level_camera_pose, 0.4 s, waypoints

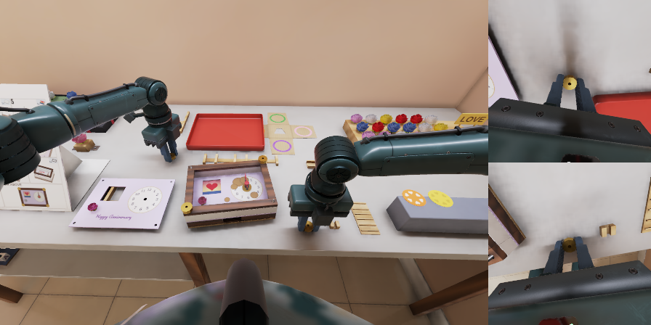R 148 439 246, 1 100 1, 100 -1 -2, 22. L -230 439 489, 0 100 -1, 34 1 94, 22. Base. Head 0 44. Camera 457, 0 69 72, 100 0 0
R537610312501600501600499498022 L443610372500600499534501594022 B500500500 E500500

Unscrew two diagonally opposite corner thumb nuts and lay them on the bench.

R537611312501600501600499498036 L443611372500600499534501594036
